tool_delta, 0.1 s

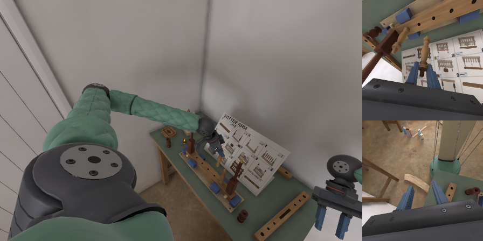R 480 585 165, -28 74 -61, -91 0 42, 46. L 211 624 519, 50 87 -1, -1 1 100, 20. Base. Camera 834, 0 62 79, 100 1 0

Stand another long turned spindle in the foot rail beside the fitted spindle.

R500500500 L522468495504496508480 B500500500
